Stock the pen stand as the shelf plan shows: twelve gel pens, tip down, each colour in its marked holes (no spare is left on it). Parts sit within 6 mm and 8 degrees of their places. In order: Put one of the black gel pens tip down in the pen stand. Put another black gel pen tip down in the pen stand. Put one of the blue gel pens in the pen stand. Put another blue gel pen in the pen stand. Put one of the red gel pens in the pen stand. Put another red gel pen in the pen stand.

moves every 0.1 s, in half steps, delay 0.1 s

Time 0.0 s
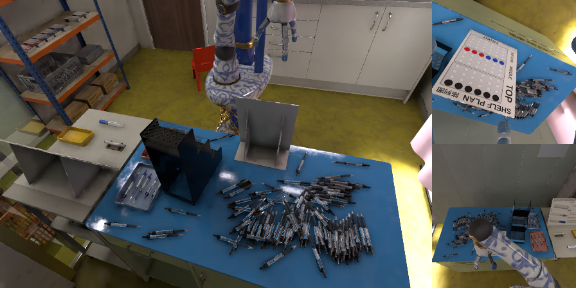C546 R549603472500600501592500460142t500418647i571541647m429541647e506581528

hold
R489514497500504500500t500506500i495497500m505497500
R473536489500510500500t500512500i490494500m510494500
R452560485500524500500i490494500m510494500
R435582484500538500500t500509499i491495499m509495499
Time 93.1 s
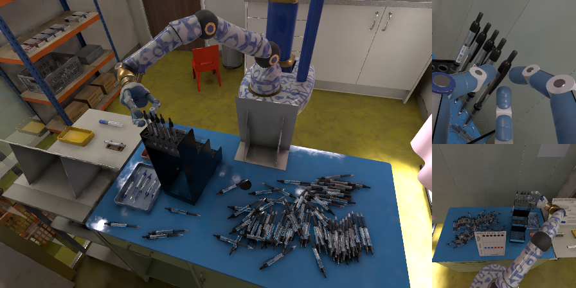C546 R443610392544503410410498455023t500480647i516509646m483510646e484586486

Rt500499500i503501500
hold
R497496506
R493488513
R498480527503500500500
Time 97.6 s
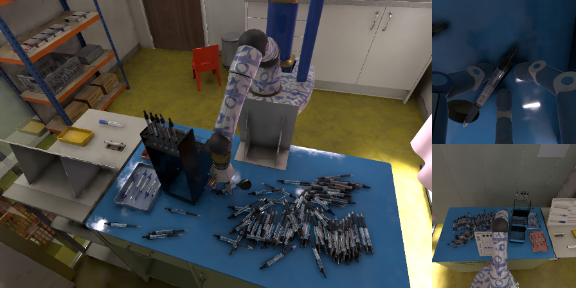C546 R495707395500600500454500589027t500479647i519510646m482511646e523590449

hold
Rt500502500i498499500m501499500
Rt500505500i496498500m503498500
hold
Rt500505500i496498500
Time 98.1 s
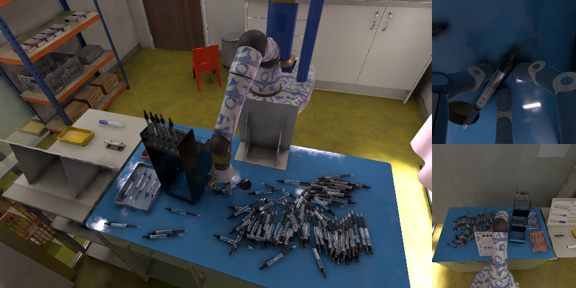C546 R495707395500600500454500589023t500481647i517510646m483510646e523590449

Rt500505500i496498500m503498500
Rt500505500i496498500
Rt500500499i496497500m503498501
Rt500499500i496497500m503498501
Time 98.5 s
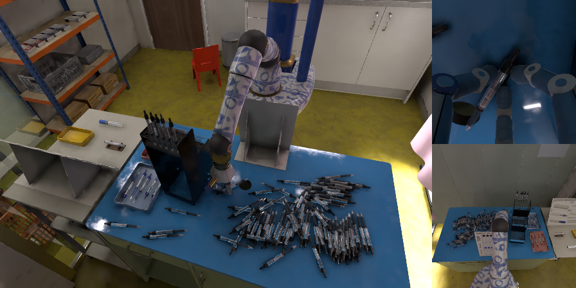C546 R496707394500600500454500589017t500484647i514509647m486509646e523590449

Ri495497499m504497500
Ri495497500m505498500
Ri495497500m505498500
Ri495497500m505497500
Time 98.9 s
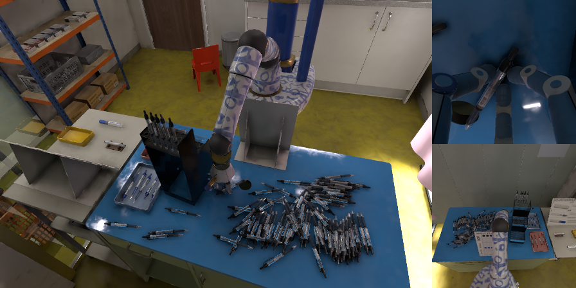C546 R495707395500600500454500589013t500482647i510507647m489506647e523590449

Ri495496499m505497499
Ri494496499m506497499
Rt500504498i497497498m503498498
Rt500507497i493495495m506496496
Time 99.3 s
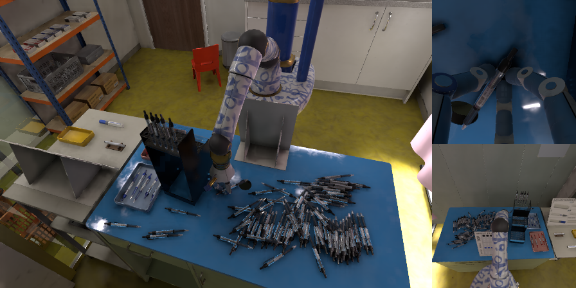C546 R495707395500600500454500589009t500481648i508505648m493505647e523590449

R503506500t500509496i492494494m506496495
R503496500t500508497
R501480501
R500452500
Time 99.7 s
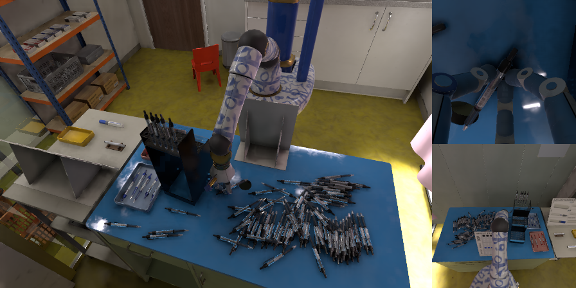C546 R495706395500600500454500589008t500482647i507506647m494506646e524588449

R501436501
R500456500
R500484500
hold
